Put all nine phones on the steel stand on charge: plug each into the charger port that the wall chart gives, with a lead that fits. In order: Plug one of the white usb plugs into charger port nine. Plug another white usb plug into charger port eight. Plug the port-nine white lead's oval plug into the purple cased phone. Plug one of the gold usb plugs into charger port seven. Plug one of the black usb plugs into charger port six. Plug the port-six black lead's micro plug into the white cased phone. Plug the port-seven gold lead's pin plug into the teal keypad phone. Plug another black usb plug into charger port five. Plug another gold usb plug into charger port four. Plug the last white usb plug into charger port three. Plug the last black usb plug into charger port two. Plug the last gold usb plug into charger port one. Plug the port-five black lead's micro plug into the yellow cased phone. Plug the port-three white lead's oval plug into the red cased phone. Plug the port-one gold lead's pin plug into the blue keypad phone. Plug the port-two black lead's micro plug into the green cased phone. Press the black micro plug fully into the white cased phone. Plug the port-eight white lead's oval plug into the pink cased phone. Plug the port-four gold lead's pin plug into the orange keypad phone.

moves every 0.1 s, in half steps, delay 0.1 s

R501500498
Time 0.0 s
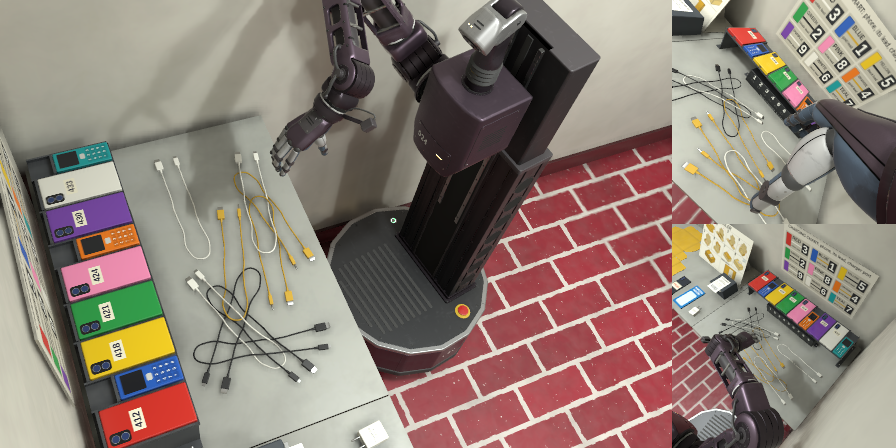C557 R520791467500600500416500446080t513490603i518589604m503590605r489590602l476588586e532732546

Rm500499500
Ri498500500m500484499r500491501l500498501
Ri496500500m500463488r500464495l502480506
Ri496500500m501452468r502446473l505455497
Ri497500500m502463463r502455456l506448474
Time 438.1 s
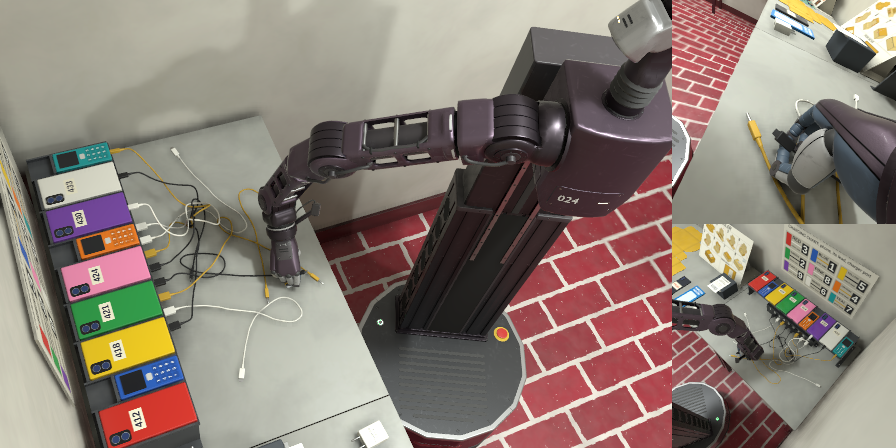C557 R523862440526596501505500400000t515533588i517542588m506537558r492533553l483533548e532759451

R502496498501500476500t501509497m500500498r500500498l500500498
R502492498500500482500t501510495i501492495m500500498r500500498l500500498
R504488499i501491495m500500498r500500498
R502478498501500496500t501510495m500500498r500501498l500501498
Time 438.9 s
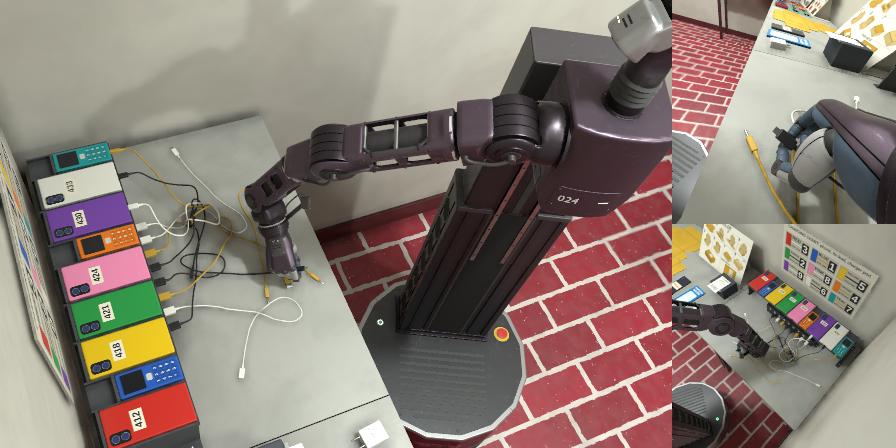C557 R524856440542591502505500400000t515534590i516541590m506538553r492534548l482534544e532760450

R502498498
Rr500501499
R502496496500502500500
R503494490500508500500l500501500
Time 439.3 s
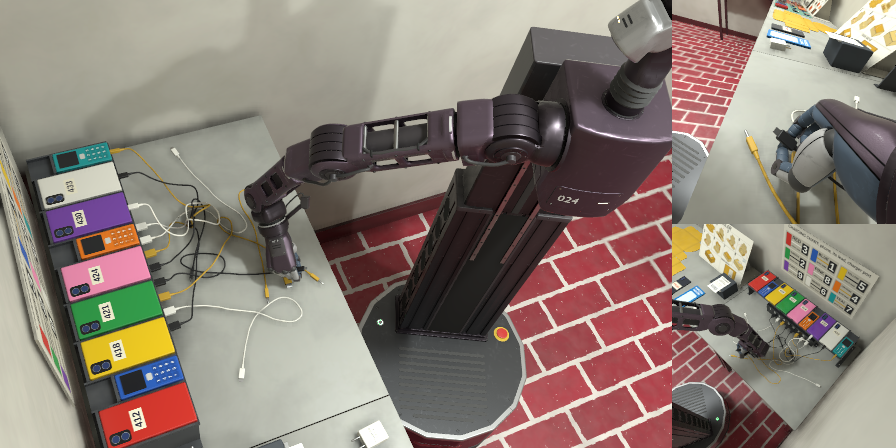C557 R524856440542591502504500400000t515534590i517541591m506538552r492535547l482535543e532760450

R504490482500514500500r499501500
R504486472500520500500
R501484460500526500500
R497484447500532500500
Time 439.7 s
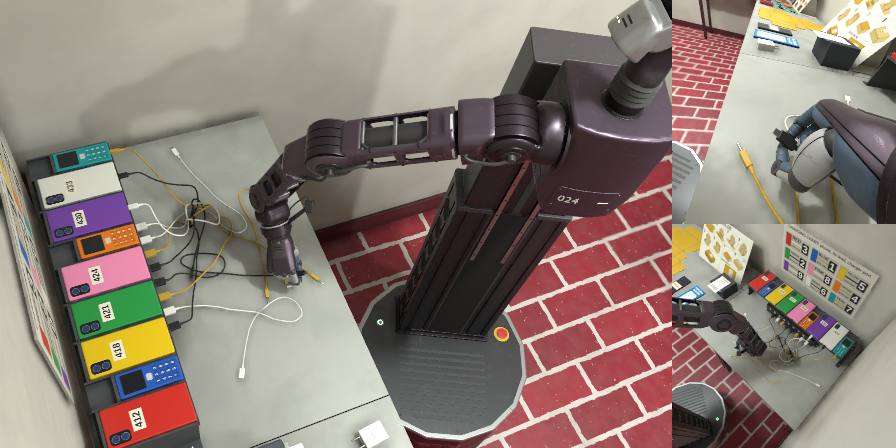C557 R524854435542591497493500400000t515534590i517541591m506538552r491536547l482535543e530756449

R491486440500534500500
R488488438500534500500
R484492435500534500500
R480498437500532500500
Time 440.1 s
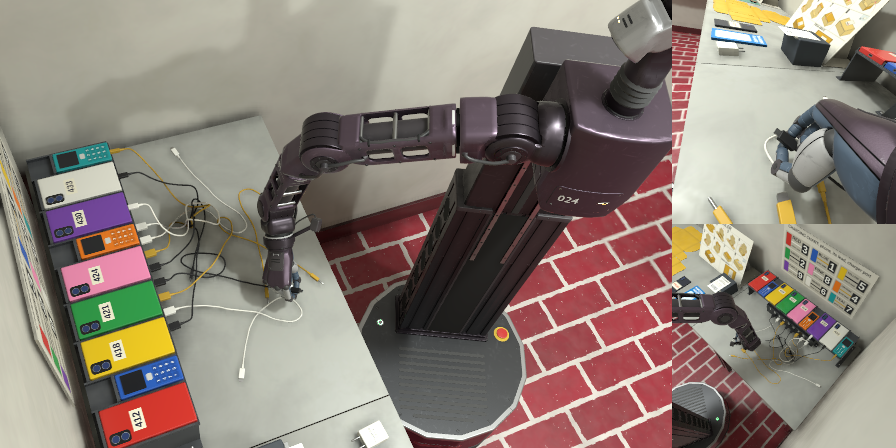C557 R522851423541591487470500405000t515534590i517541591m506538552r491536547l481536543e527750447

R477502441500532500500
R477506443500534500500
R475512444500536502500
R475518446500538502500
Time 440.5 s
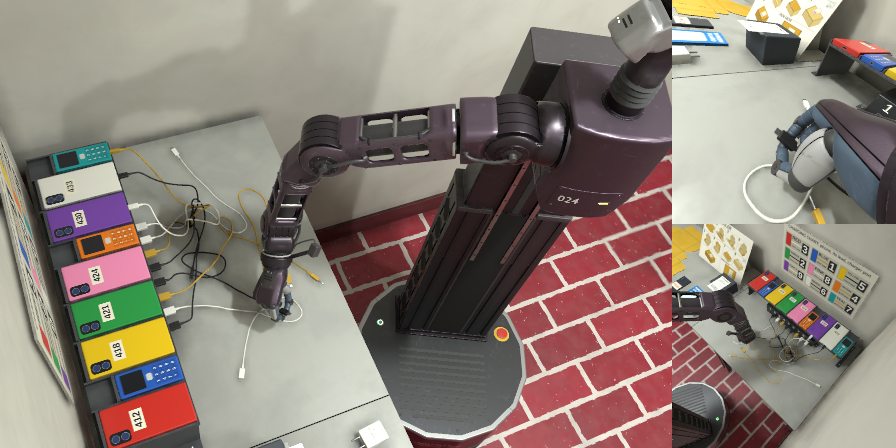C557 R516852411537590478448500415000t515534590i517541591m506538552r491536547l481536543e527750445

R476522455500536500500
R482524467500530500500
R487524478500522502500
R492522487500512502500
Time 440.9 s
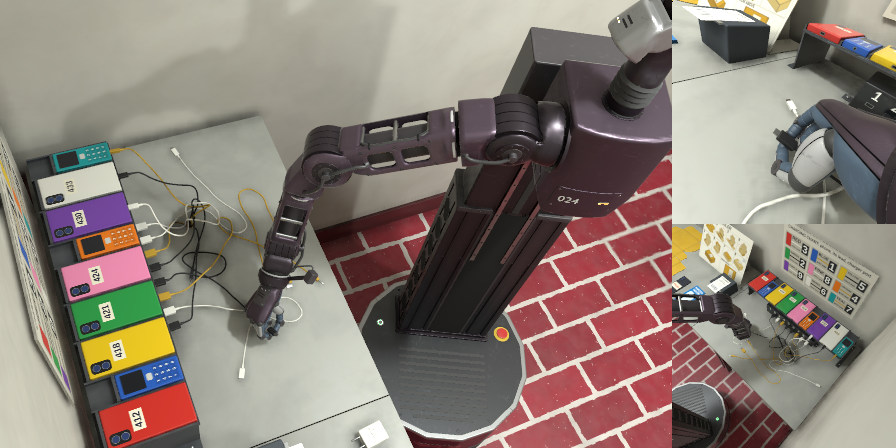C557 R511857402531590470430500429000t515534590i517541591m506538552r491536547l481536543e529755444

R495518491
R499514496
R500510498
hold
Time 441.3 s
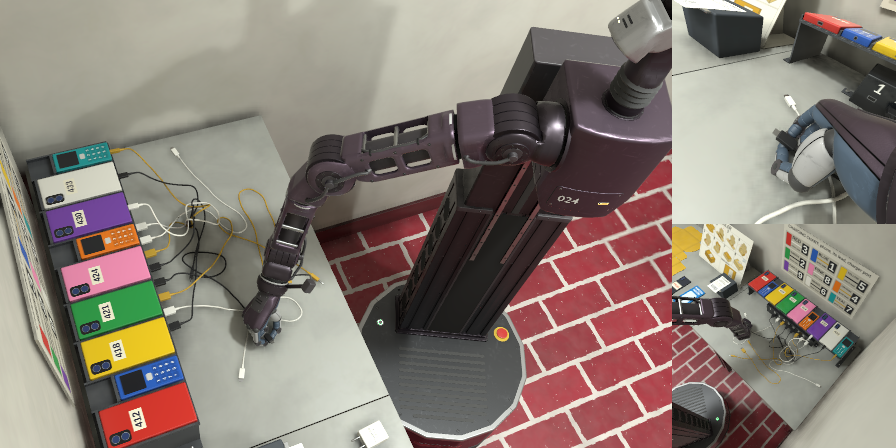C557 R510861401529590469427500431000t515534590i517541591m506538552r491536547l481536543e531760443

hold
hold
Ri502491493m500500501
Rt500503497i500499497m500499503r500499502l501499502
Rt499492500i498512500m500499506r501497504l501498504
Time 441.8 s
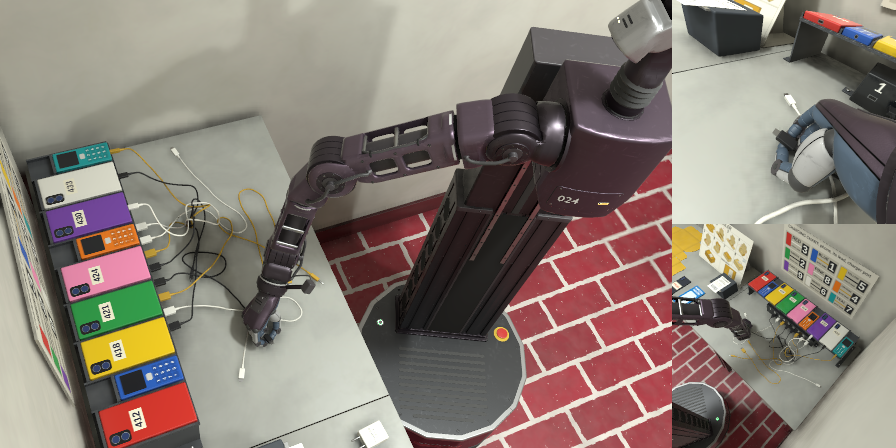C557 R510861401529590469427500431000t515534590i516541591m506538553r491536547l481536543e532761443

Rt499486502i498517501r501498507l501498506
Rt500486502m500500504
Ri499511501m499500503l500499503
Ri499504500m500499505r500500502
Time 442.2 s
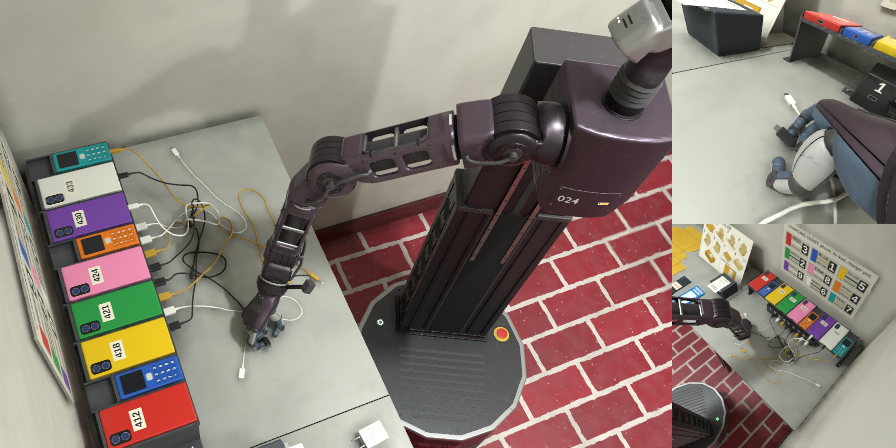C557 R510861401529590469427500431013t514522591i514557592m506537559r492534554l482533549e532761443

Ri500501500m500499504
Rt500500499m500500502
hold
hold
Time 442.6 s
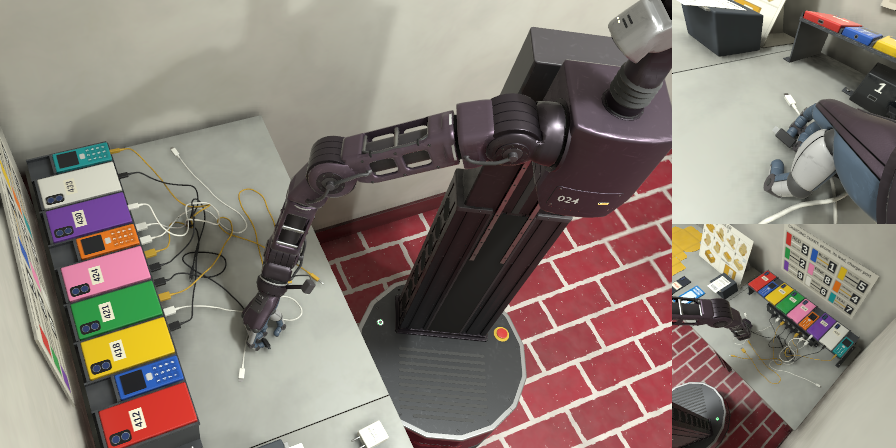C557 R510861401529590469427500431016t514520591i514560592m505536562r492534555l482533550e532761443

hold
hold
hold
R502494500
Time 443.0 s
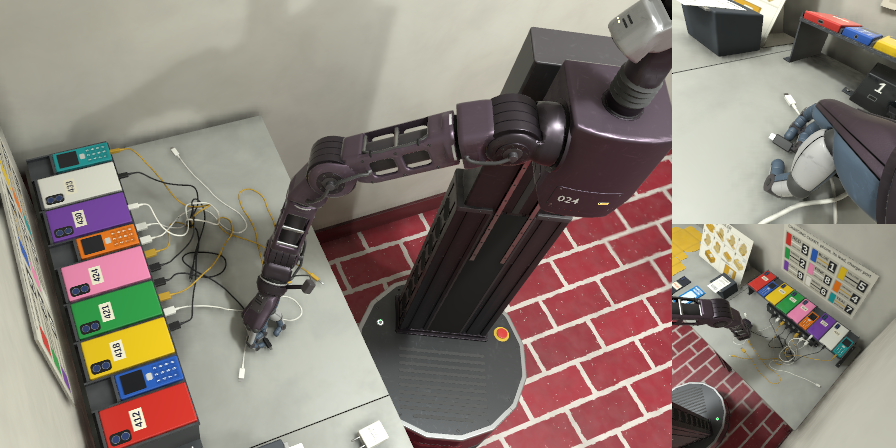C557 R510861401529590469427500431016t514520590i514560592m505537562r492534555l482533550e532761443

R502484500500504500500
R503472504500508500500
R503460510502512500500
R503452523502516500500
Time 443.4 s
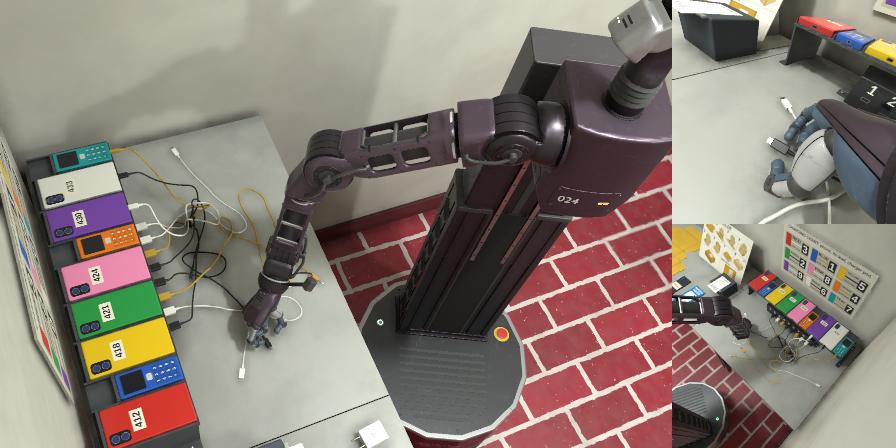C557 R510858401528590468425500434016t514520590i514560592m505537562r492534555l482533550e530757443

R503446543500520500500
R501448557500520500500
R500460561500516500500
R501472555500510500500
